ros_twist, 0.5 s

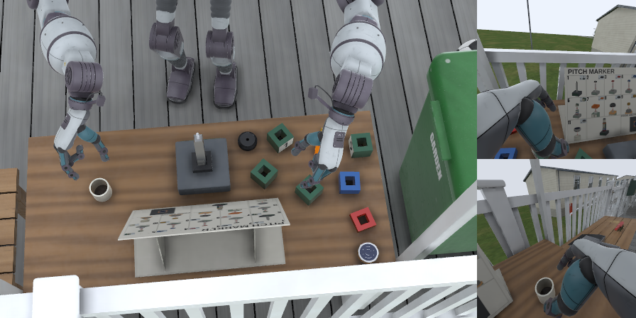R 721 -160 107, 43 41 -80, 69 -73 -1, 48, tips 22 11 154, 21 105 154, 9 54 93. L 680 424 198, 18 -53 -83, -94 -34 1, 48, tips 22 -11 153, 22 -104 155, 9 -55 93. Camera 1290 356 1804, -35 -6 -93, -14 99 -1

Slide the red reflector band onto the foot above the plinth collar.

right_twist: {linear: {x: 0.000, y: 0.000, z: 0.000}, angular: {x: 0.00, y: 0.00, z: 0.00}}
right_gripper: {position: 0.048}
right_thumb: {thumb_x: 0.000, thumb_y: 0.000, thumb_z: 0.000}
right_index: {index_x: 0.000, index_y: 0.000, index_z: 0.000}
right_middle: {middle_x: 0.000, middle_y: 0.000, middle_z: 0.000}
left_twist: {linear: {x: 0.037, y: 0.214, z: -0.100}, angular: {x: 0.06, y: 0.04, z: 0.13}}
left_gripper: {position: 0.048}
left_thumb: {thumb_x: 0.000, thumb_y: 0.000, thumb_z: 0.000}
left_index: {index_x: 0.000, index_y: 0.000, index_z: 0.000}
left_middle: {middle_x: 0.000, middle_y: 0.000, middle_z: 0.000}
